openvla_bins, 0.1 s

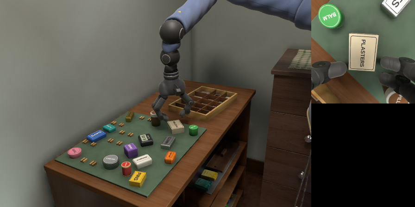R 76 58 1188, 8 91 41, -97 16 -17, 52, tips 0 -38 162, 15 37 163, -15 37 163. Camera 597, -7 -91 -40

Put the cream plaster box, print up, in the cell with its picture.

128 131 130 128 128 129 88 128 128 128 128 128 128 128 128 128
